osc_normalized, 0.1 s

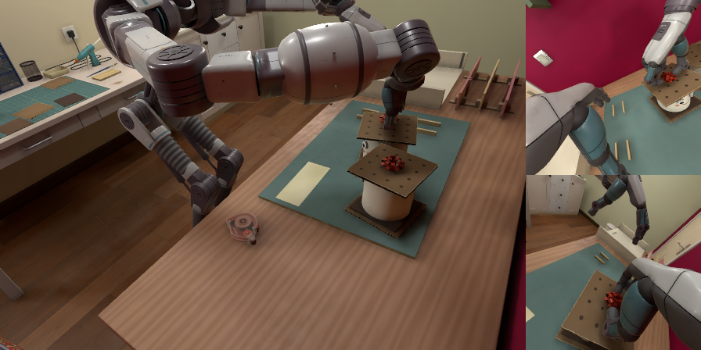R 847 -132 944, 0 0 -100, -10 100 0, 18, tips 25 31 133, 25 83 136, 9 55 82. L 727 58 1010, 3 0 -100, -99 -13 -3, 119, tips 22 28 144, 30 -144 145, 6 -144 146. Base. Camera 951 -938 1396, -42 67 -61, 88 47 -9

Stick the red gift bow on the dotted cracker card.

[0.003, 0.001, -0.022, 0.000, 0.000, 0.000, 0.75, 0.000, 0.000, 0.000, 0.000, 0.000, 0.000, 0.000, 0.000, 0.000, 0.000, 0.000, 0.000, 0.000, 0.000, 0.000, -0.99, 0.000, 0.000, 0.000, 0.000, 0.000, 0.000, 0.000, 0.000, 0.000, 0.000, 0.000, 0.000]
